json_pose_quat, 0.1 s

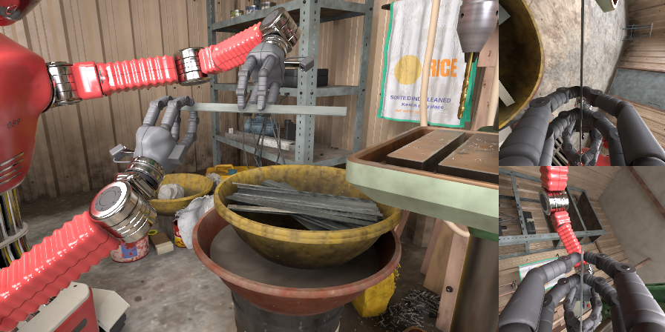R 576 84 729, 8 82 57, -10 -57 82, 2, tips 19 -8 145, 18 9 147, -18 8 146, -18 -9 147. L 717 75 734, -10 -78 -62, -7 -61 79, 0, tips 18 5 146, 18 -7 146, -18 -7 146, -18 5 145. Camera 838 -494 795, -21 93 -29, 98 22 -1
{"right": {"position": [0.576, 0.084, 0.729], "rotation": [0.062, 0.013, 0.462, 0.885], "gripper": 0.002, "thumb": [0.019, -0.008, 0.145], "index": [0.018, 0.009, 0.147], "middle": [-0.018, 0.008, 0.146], "ring": [-0.018, -0.009, 0.147]}, "left": {"position": [0.717, 0.075, 0.734], "rotation": [0.437, 0.897, -0.055, -0.030], "gripper": 0.000, "thumb": [0.018, 0.005, 0.146], "index": [0.018, -0.007, 0.146], "middle": [-0.018, -0.007, 0.146], "ring": [-0.018, 0.005, 0.145]}}

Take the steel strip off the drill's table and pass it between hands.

{"right": {"position": [0.576, 0.085, 0.729], "gripper": 0.016, "thumb": [0.019, -0.019, 0.146], "index": [0.018, 0.019, 0.146], "middle": [-0.018, 0.019, 0.146], "ring": [-0.018, -0.019, 0.146]}, "left": {"position": [0.717, 0.075, 0.735], "thumb": [0.018, -0.024, 0.125], "index": [0.018, 0.034, 0.114], "middle": [-0.018, 0.034, 0.114], "ring": [-0.018, -0.034, 0.114]}}
